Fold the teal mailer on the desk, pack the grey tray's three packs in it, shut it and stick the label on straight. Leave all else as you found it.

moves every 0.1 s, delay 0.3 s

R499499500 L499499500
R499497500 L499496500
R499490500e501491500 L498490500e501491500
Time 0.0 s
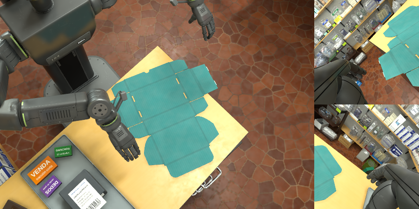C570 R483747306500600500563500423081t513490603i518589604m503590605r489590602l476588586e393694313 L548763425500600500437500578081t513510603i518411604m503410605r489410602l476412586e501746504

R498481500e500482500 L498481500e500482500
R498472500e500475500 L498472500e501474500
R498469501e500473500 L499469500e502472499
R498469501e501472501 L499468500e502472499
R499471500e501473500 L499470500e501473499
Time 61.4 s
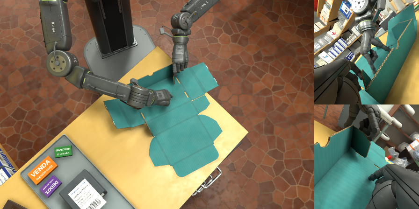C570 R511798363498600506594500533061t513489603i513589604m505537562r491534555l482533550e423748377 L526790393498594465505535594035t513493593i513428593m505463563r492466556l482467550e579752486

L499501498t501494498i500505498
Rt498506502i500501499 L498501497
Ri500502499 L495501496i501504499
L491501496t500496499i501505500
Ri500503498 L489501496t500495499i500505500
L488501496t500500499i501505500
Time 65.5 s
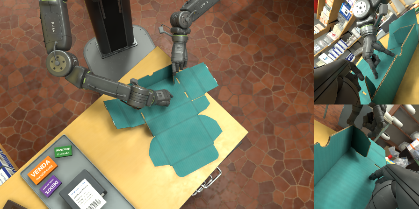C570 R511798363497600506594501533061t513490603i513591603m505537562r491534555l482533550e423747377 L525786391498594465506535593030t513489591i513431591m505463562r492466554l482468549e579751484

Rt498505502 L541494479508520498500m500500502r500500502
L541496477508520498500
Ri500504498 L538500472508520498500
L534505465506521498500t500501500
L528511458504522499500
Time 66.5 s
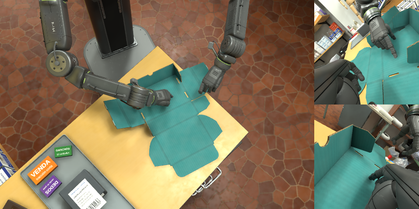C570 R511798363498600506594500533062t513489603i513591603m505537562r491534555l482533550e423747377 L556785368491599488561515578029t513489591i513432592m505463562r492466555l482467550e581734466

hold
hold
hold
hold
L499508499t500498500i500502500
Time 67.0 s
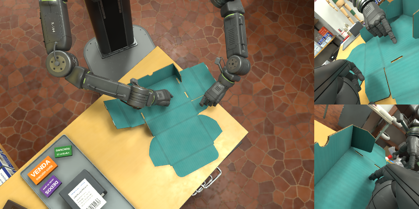C570 R511798363497600506594500533062t513489603i513591603m505537562r491534555l482533550e423747377 L558795361490599490570514570029t513489591i513432592m505463562r492466555l482467550e572741452

L498515499t500495500i500505499m500500499
L497517498501500499500t500498500i500502500m500501500
Rt499507502 L496514497t501495499i501505499m500500499l500500499
L494509496501500499500t501501500i500499500m500500501l501500500
L492505496l501500500
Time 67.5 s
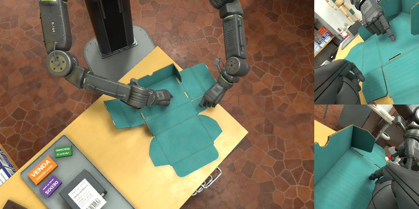C570 R511798363497600506594500533062t513489603i513591603m505537562r491534555l482533550e423747377 L558799361490599490570514570025t513486591i513435591m505463562r492466555l482467550e571742451

L492504496499500501500l500500501
Ri500503498 L493503497497500503500
L494502498493500508500
L496500499489500512500e501512509
L496496499486500514500e501515512
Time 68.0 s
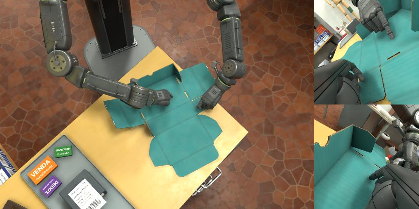C570 R511798363497600506594501533062t512489603i512591603m505537562r491534555l482533550e423747377 L556800360491599490570513571026t512487590i513435591m505463563r492466555l482467550e569743449

Ri501504498 L496492499486500514500t503498500
L494485498487500513500
L492478496488500512500t504496499
L486473494490500510500t504495498
L479471491493500508500t505494497
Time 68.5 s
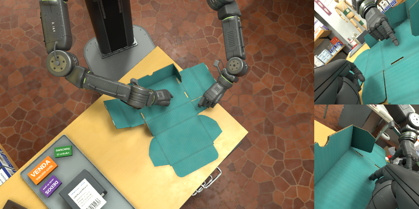C570 R511798363498600506594500533062t513489603i513590603m505537562r491534555l482533550e423748377 L555798359476594475566535567029t511490592i513435591m505463563r492466555l482467551e570747453

Ri501505497 L470476486495500505500t506494498
Rt497509502 L463485482t507495498
Rt497510503 L459499480500500501500
Rt497510503i502506497 L459512479501500500500t506501501e486504481
L462520480503500497500t504505502
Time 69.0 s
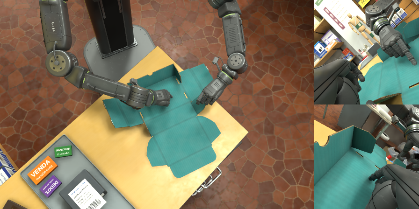C570 R511798363498600506594500533063t514488603i512589604m505537562r491534555l482533550e422748377 L549786356466587465561549562023t512484589i513435591m505463563r492466555l482467551e571749456

Rt496510503 L468521483505500495500t501503502
Rt495510503 L474528487508500492500t500503502
L482529490508500492500t499503501
Rt495510503 L494509497504500496500t498503501
L508485504498499502500t497502500
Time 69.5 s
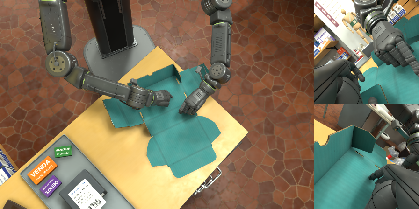C570 R510798362498600506594500533063t514489603i513591603m505537562r491534555l482533550e422748377 L533791348469590469563544564023t518485590i513435591m505463563r492466555l482467551e565749448

Rt495511503i501504498 L521472511494500505500t497501501
L532471517493500506500e521495524
L539478522t498500500
L543485527t499499499
Rt494511503 L544493535503502498500
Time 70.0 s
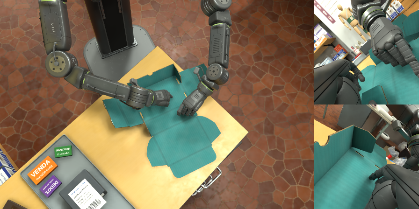C570 R510798362498600506594500533063t514489603i513591603m505537562r491534555l482533550e422747377 L534790348470591470564542564026t514488591i513435591m505463563r492466555l482467551e565748446

L542499542506504494500t500499500
Rt494512502 L539504547509505491500
L535507549510506490500e520484530
L527513551511506490500e517486532
Ri502504498 L519518552510506490500e515488532
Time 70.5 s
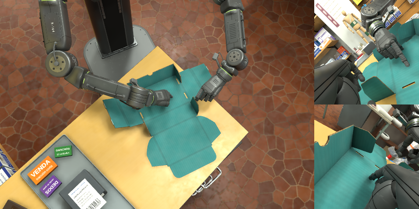C570 R510798362498600506594500533063t513489603i513591603m505537562r491534555l482533550e422747377 L552785362471591471566540563026t513487590i513435591m505463563r492466555l482467551e574745459

Rt495513503 L512523552510506490500
Rt494513503 L509524550510506490500
Rt494514503i502503498 L505518535507504493500
hold
hold
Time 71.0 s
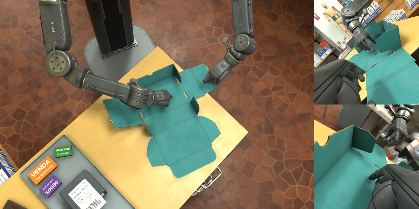C570 R510798363498600506595500533063t513488603i513591603m505537562r491534555l482533550e422747377 L562791382483597485575523562025t513487591i513435591m505463563r492466555l482467551e582740473

Ri502504498 L500501501
Rt494514503
hold
L500502499498501503500
Rt494514503 L500507496494502509500
L500511495490503514500
Rt494514503 L499515495487502517500
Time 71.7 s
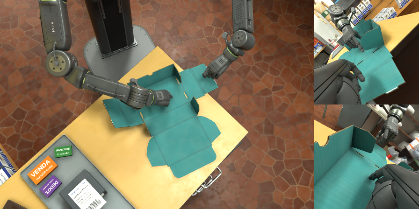C570 R510798362498600506595500533062t513489603i513591603m505537562r491534555l482533550e422747377 L564796391489599491579514560025t513487591i513435591m505463563r492466555l482467551e583739478

L497514496488501515500
L494512496490500512500
Ri501503498 L491506495494500507500
Rt493514502 L490499495
L492491495
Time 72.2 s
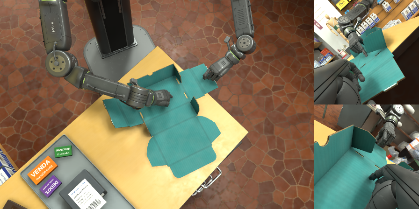C570 R510798362498600506595500533062t513489603i513591603m505537562r491534555l482533550e422747377 L563800389470593479576536554025t513487591i513435591m505463563r492466555l482467551e580746478

L493485496501500499500e505490501
L494479497502500497500
L494473497503500497500
L492467496503500497500
Rt494515503 L488462494502500498500
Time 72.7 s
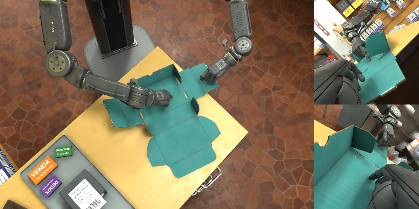C570 R510798363497600506595500532062t512489603i513591603m505537562r491534555l482533550e422747377 L559799387465590475573543552025t513487591i513435591m505463563r492466555l482467551e579748477

Ri502503498 L482461491
L476461488501500499500
L469464484e502486488
Rt494515503 L464470481t500499499e500488483
L460478480
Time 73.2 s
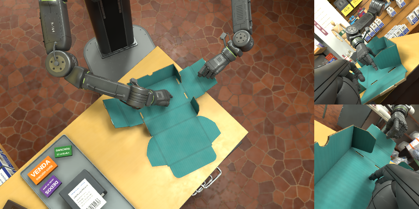C570 R510798363498600506595500532062t512489603i513591603m505537562r491534555l482533550e422748377 L555785386469592478575538554026t513487591i513435591m505463563r492466555l482467551e582741478

L457486479
Rt494515503 L471494486500500499500
L498501499502500497500t501500500
Rt494515503 L523505511503500495500
Ri502503498 L537507518505500494500
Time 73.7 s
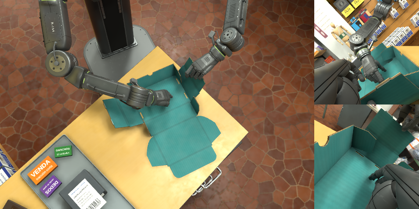C570 R510798363498600506595500533062t513489603i513591603m505537562r491534555l482533550e422747377 L540773378470593478575537554025t513487590i513435591m505463563r492466555l482467551e582737471

L542506520506500493500e507489515
L542505520507500491500e506488513
L535504516506500492500e505489510
L521502510
Rt494514503 Lt499500500
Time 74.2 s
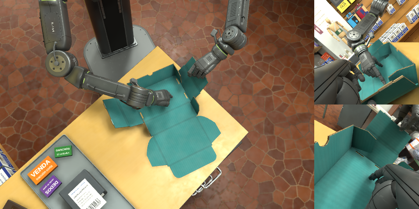C570 R510798362498600506595500533062t513489603i513591603m505537562r491534555l482533550e422747377 L547774382476596483578529556025t514487590i513435591m505463563r492466555l482467551e583735473

hold
Ri501503498
Rt494513502
L500500497500501499500t500499500i500502500
L498500480498503493500t500496500i500505500
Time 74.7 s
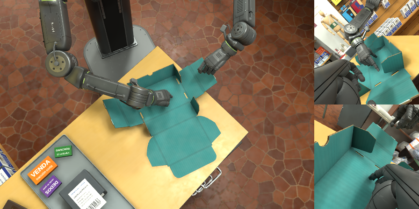C570 R510798362498600506595500533062t513490603i513591603m505537562r491534555l482533550e422748377 L556775386483598488579521557025t513487590i513435591m505463563r492466555l482467551e585732476

L496499460497505486500t501496500
L493499446496507482500i501504500
Rt495514503 L492498440496508480500
L488502440496507483500t500498500
Rt495514503 L484508443497505488500e469495445
Ri502504498 L483518453498502493500
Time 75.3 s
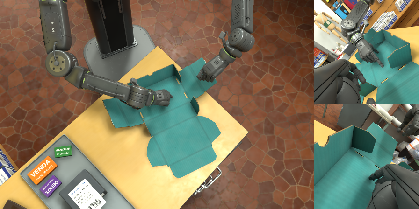C570 R510798363498600506595500532062t512489603i512590603m505537562r491534555l482533550e422748377 L555775375494599486584512552019t514483590i514439591m505463563r492466555l482467551e582732465

L485525465t500497500i500505499m500500499l500500499
L490521480t500499500i499501500
Ri502503498 L495512491t500496499i500505499r500500499
Lt501501501i500498501r500500501
hold
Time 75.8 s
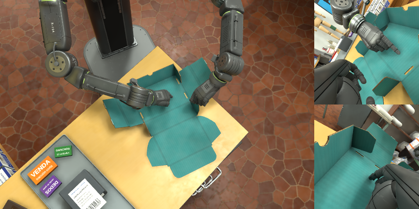C570 R510798362497600506595500533062t513489603i513591603m505537562r491534555l482533550e422747377 L549780353509598483589500546016t514481590i514441591m505463563r492466555l482467550e569732443

Lt500502501m500500501r500500501
Rt495514503i501503498
Ri501503498
Ri501503498 L501501500
hold
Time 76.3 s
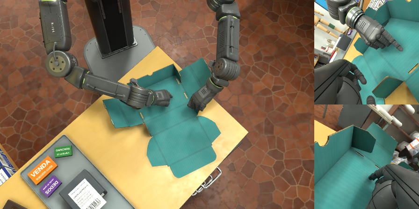C570 R510798362497600506595500533062t513489603i513591603m505537562r491534555l482533550e422747377 L548782351510598482589500547015t514480591i514442592m505463562r492467556l482467550e567733441

Rt495513502
L501500500
Rt495512502
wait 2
Rt496513503 L501509501
L502518501
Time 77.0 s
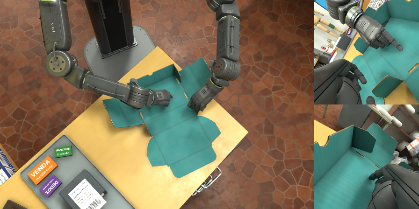C570 R510798362497600506595501533062t512489603i513591603m505537562r491534555l482533550e422747377 L548783351510598482588500547016t514480591i514441592m505463563r492466556l482467550e567733441

L502523501
L502521500
L501515500
hold
hold
hold
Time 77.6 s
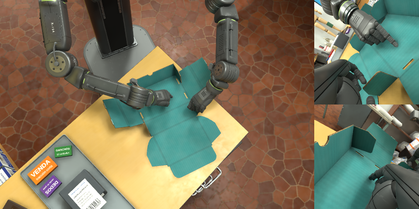C570 R510798362497600506594500533062t513489603i513591603m505537562r491534555l482533550e422747377 L549789351510598482589500547016t514480591i514441592m505463563r492466556l482467550e566736441

Lt500497500i500503500
Lt500495500i500505500
Li500505500
Lt501497500i501505500
Lt501498500i501505500
Li501505500
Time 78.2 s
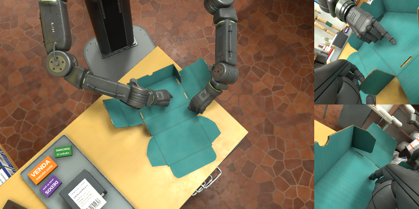C570 R510798362497600506594500533062t513489603i513591603m505537562r491534555l482533550e422747377 L549791351510598482588500547011t514477591i514444592m505464562r492466556l482467550e565737440

Lt500498500i500505500
Lt500497500i500505500
Rt496512502 Lt500497500i501505500
Ri502502498 Lt500497500i500500499
Lt500496499
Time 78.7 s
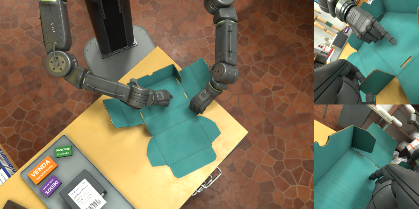C570 R510798362497600506594500533062t513490603i513591603m505537562r491534555l482533550e422747377 L549791351510598482588500547004t515474591i515451592m505464562r492466556l482467550e565737440

Lt500496500
Lt500496499i500499500
Lt500496500
Lt500498499i500502500m500500499r500500499
Ri501503498 Lt501492495i501508496m500500498r500500498l500500499
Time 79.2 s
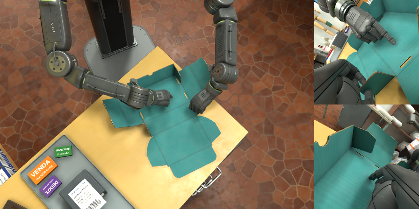C570 R510798362497600506595500533062t513489603i513590603m505537562r491534555l482533550e422747377 L549791351510598482589500547000t515469591i515452591m505463563r492466556l482467550e565737440

Ri501503498 Lt502486490i503514491m500500497r500500497l501500498
Lt502484489i503514490
Rt496512502 Lt502488492i503511493m500500497r500500497l501499498
Lt502486491i503513491l501500498
Lt502487492i503513492m500500497r500500498l500500498
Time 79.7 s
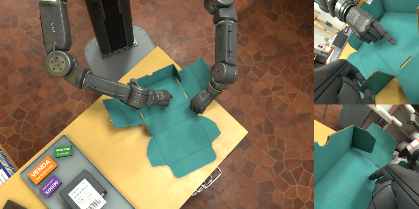C570 R510798362497600506595500533062t513489603i513590603m505537562r491534555l482533550e422747377 L549791351510598482589500546000t515466590i516454591m505463561r492466554l482467548e565737440

Lt502485490i503514491r500500498l500500498
Rt496511502 Lt503483488i504516489m500500497r500500498l500500498
L497498503t503481487i504517487r500500498
L490493509i504518487m500500498r500499498l500499498
L486489516m500500498
L485489522i504518486m500500498
Rt496510502 L484493526
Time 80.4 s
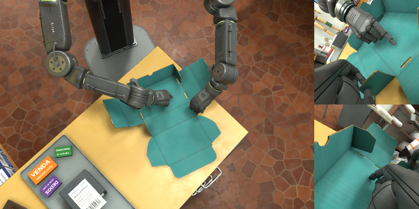C570 R510798362497600506594501533062t513489603i513591603m505537562r491534555l482533550e422747377 L548791351510598482589500546000t515466590i516454591m505463556r492467550l482467545e565737441

Ri498502498 L484498528m500500498r499499499l500499499e517495524
Ri498502498 L484504529
Ri497502498 L485510529
Ri497502498 L486516527
Ri497502498 L488520523
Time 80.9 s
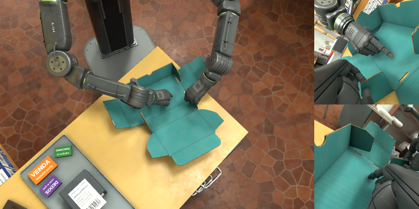C570 R511798363497600506594501533062t513490603i515591603m505537562r491534555l482533550e423747377 L543786359510598481588500547000t514466590i516454592m505463554r492466548l482466543e572735449

Rt497509502i497502498 L491520518
Ri497502498 L494520514
Ri497502498 L496518509
Ri497502498
Rt499508502i497502498
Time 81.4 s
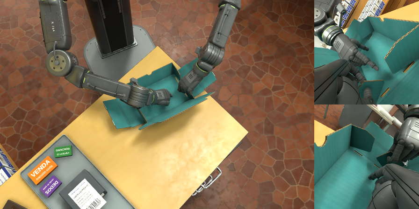C570 R510798363497600506594501534062t512490603i514591603m505537562r491534555l482533550e423747377 L537790370510598481588500547000t515466590i516454591m505462551r491465547l482465542e577736456

hold
hold
R495489501501501500500t501511503i499498501
R491469505501503500500t502512499i500491502
R488450508501503499500t502513493i501487497
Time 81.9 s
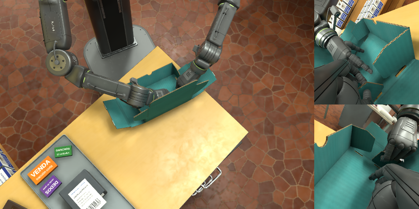C570 R510798363497600506594501534061t511490603i513591603m505537562r491534555l482533550e423747377 L536792373511597480588500547000t513467590i516455591m506462550r491465547l482465542e577737458

R485443509500503499500t501509488i501489495
R475452506497500498500t500507488i500489488
R463466501495496498500t501509492i501489490
R452481496492492497500t501504496i501489493
R448493492491490496500t500502498i500497497
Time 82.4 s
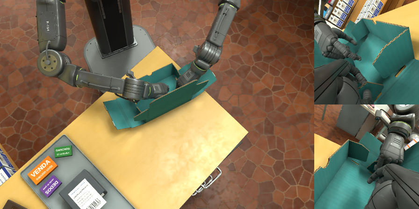C570 R507785365498600506595500531039t513506599i513577602m505537562r491534555l482533550e416743375 L536792372511597480589500546000t513467590i516456591m506462550r491465547l482465542e577737458

R451504492491491497500t500503499i500497499
R459512493493492497500t500505499i500496499
R474512495t501512498i502488497m500500498r500500498l501501498
R487507497498497500500t500501500i500499500m500500501r500499500l501500500
R496503499t501506499i501494498m500500499r500500499l500500499
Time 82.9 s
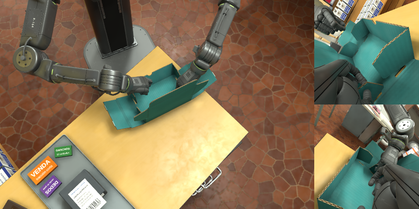C570 R488777364503600494592499539026t513512591i513566592m505537562r491534555l482533550e397739376 L536792372511597480589500546000t513467590i516456591m506462550r491465547l482465542e577737458

Rt500495501i499505502m500500501r500500501l500500501
Rr500500501l500500501
hold
R501505499i500502500
R502514498
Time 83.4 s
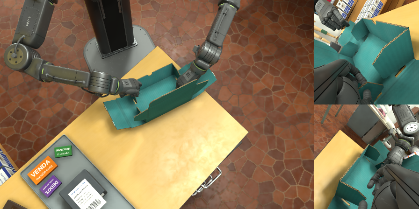C570 R482780363505599490590500544015t514520590i514558590m505537561r492534554l482533549e391740378 L536792372511597480589500547000t513467590i516456591m506462550r491465547l482465542e577737458

R502521498
R501524498e501506502
R501519499
R500512500
hold
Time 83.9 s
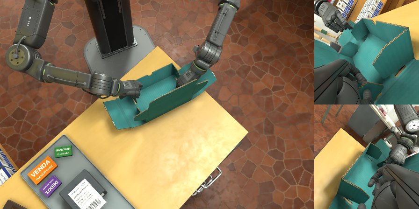C570 R482782363504599491590500544022t514515591i514563591m505537562r492534555l482533550e391741378 L536792372511597480589500547000t513467590i516456591m506462550r491465547l482465542e577737458

Rm500500501
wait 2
Rt500505500i500495500
hold
Ri500495500
Rt500503500i500495500
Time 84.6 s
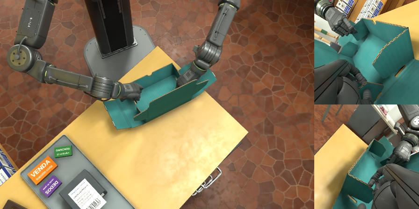C570 R482788362505599490590500544022t514515591i514563591m505537561r492534555l482533550e391742379 L536792372511597480589500547000t513467590i516456591m506462550r491465547l482465542e577737458

Ri500495500
Rt501502500i501495500
Rt501502500i501495500
Rt501503500i501495500
Rt500504500i500499500
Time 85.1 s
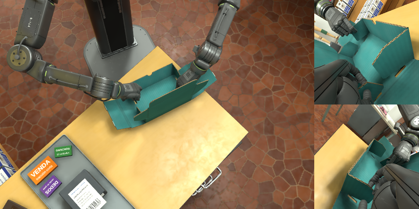C570 R482788362505599490590500544012t514521591i514555592m505537561r492534555l482533550e391742379 L536792372511597480589500546000t513467590i516456591m506462550r491465547l482465542e577737458

Rt500504500i500501500
Rt500504500
Rt500503500
Rt500503500
hold
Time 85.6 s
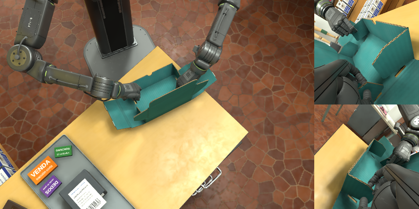C570 R482788362505599490590500544006t515526591i515553592m505536561r492534555l482533550e391742379 L536792372511597480589500546000t513467590i516456591m506462550r491465547l482465542e577737458

Rt500503500
Rt500503500
Rt500503500
Rt500503500
Rt500503500
Rt500503500
Rt500503500
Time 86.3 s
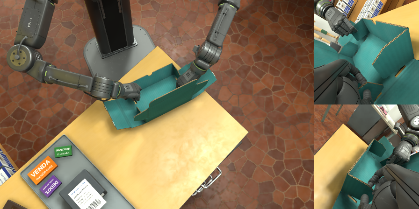C570 R482788362505599490590500544001t515532591i515553592m505537561r492534555l482533550e391742379 L536792372511597480589500546000t513467590i516456591m506462550r491465547l482465542e577737458

Rt500501499i500499499
Rt501504497i501493497m500500501r500500499l500500499
Rt501511492i502487493m500500498r500500498l500500498
Rt503516488i504482489m500500497r500500497l501500498
Rt503516488i504482488l501500498
R500501500m500500497r500500498l501501498
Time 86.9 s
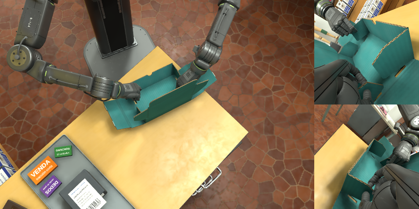C570 R482788362505599490590500544000t515536589i515551591m505536561r492534555l482533550e391742379 L536792372511597480589500546000t513467590i516456591m506462550r491465547l482465542e577737458

Rr500500498
Rm500500497r500500498l500500498
Rr500500498l500500498
hold
Rm500500498r500500498l500500498
R501502499
R503504497
R506507495m500501499r500501499l500501499 L502509500501500501500
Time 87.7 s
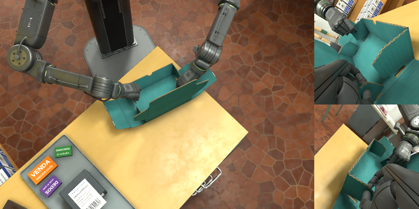C570 R482788362505599490590500544000t515537589i515550591m505537555r492534550l482533545e391742379 L536792372511597480589500546000t513467590i516456591m506462550r491465547l482465542e577737458

R508509493 L502509500495500498500
R508510493 L502509501489499494500
R506509493 L501508502485499491500
R505508495r500501499l500501499 L500506502483499490500t505479485m500500503r500499499
R503506496 L499504502482500490500
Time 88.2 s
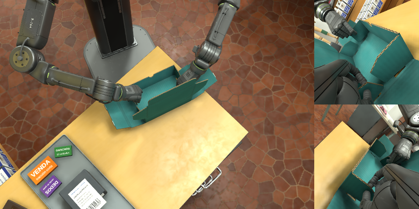C570 R484790360504599491590500544000t515537589i515550591m505537553r492534548l482534543e393743378 L536793372513596477588500547000t513467591i516456591m506462550r491465547l482465542e577737458

L499504502481500490500
L499503502481500490500
L498503502481499490500
L498503502481499489500
L498502502480499489500
